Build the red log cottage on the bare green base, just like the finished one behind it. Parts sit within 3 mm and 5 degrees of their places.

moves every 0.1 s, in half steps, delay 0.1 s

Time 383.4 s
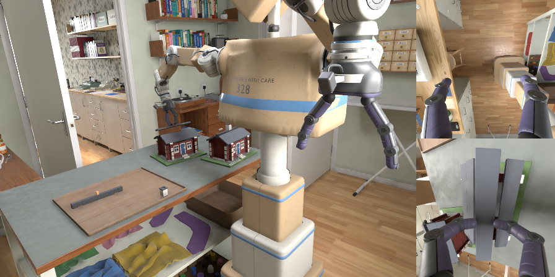C517 R447602639523593470444537574028t500477630i500521631e465507612 L559545366500600500428500570126t500575646i500426647e559472419

hold
hold
hold
B495500500
B483500500
B470501500
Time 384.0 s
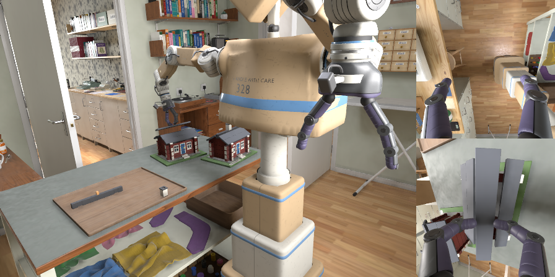C517 R448601640523593470444538574028t500477630i500521631e465507613 L560545367501600500428500570126t500575646i500426647e559472420

B463501500
B468501500
B481500500
hold
hold
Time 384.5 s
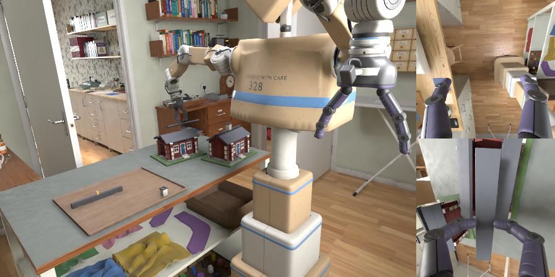C517 R460601651522593470444538574028t500477630i500521631e476507623 L572544379500600500428500570126t500575646i500426647e570472430

hold
hold
hold
hold
hold
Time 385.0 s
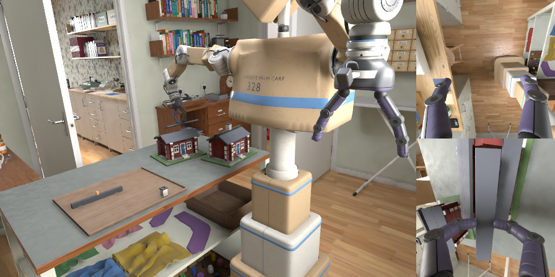C517 R458601650523593470444538574028t500477630i500521631e476507623 L570545377500600500428500570126t500575646i500426647e570472430

hold
hold
R504494499e500502500 L504504502e500506503
Re502504499 L504514502e500516503
Re500508497 L504522502e498526501
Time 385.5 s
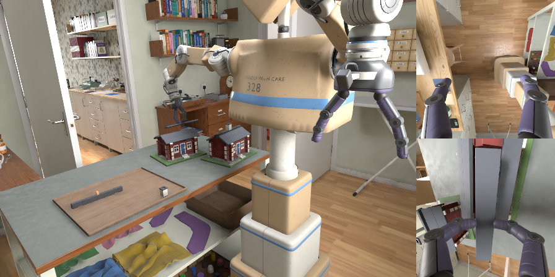C517 R458601650523593470444537574028t500477630i500521631e476507623 L570546377500600500428500570126t500575646i500426647e570473430

Re500510497 L504528499e498530501
Re502510496 L504534499e498536501
R503496500e500512494 L503536500e498538501
Re500514494 L503534500e498536501
Re500514494 L503530500e498532501
